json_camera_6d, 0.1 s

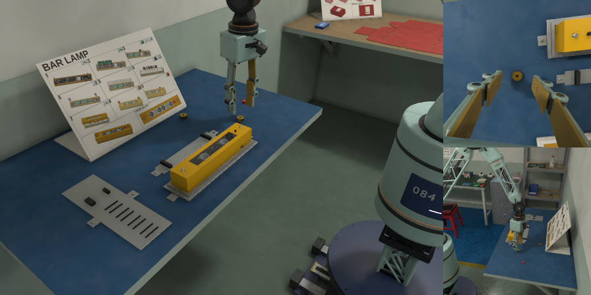R 65 -150 1178, 0 82 57, -78 36 -51, 69. Base. Camera 1408, 0 -82 -58
{"arm": {"position": [0.065, -0.150, 1.178], "rotation": [0.625, 0.447, -0.640, -0.781, 0.361, -0.510], "gripper": 0.069}, "base": [0.000, 0.000, 0.000]}

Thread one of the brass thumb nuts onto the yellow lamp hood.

{"arm": {"position": [0.065, -0.138, 1.187], "rotation": [0.625, 0.452, -0.637, -0.781, 0.364, -0.508], "gripper": 0.040}, "base": [0.000, 0.000, 0.000]}
